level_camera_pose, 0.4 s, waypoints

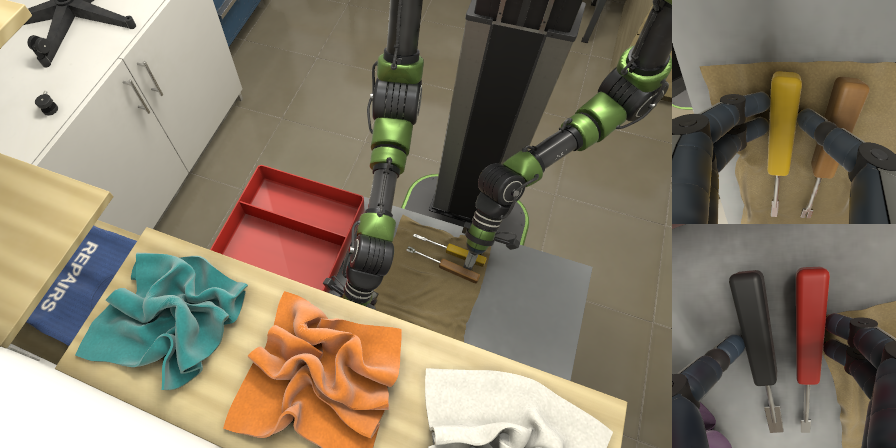R -37 1159 377, -1 100 0, 53 0 85, 65, tips 0 -41 145, 12 40 147, -12 40 147. L 251 1159 532, 0 100 0, -45 0 -89, 21, tips 0 19 145, 12 -19 146, -12 -19 147. Base. Camera 1183, -7 88 48, 100 8 0
R491790344499600500553500585065t500500500i500500500m500500500 L563790383500600500455500411021t500500500i500500500m500500500 B500500500

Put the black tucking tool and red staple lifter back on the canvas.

R491790344500600500553500585051t500508500i500493500m500492500 L563790383500600500455500411022
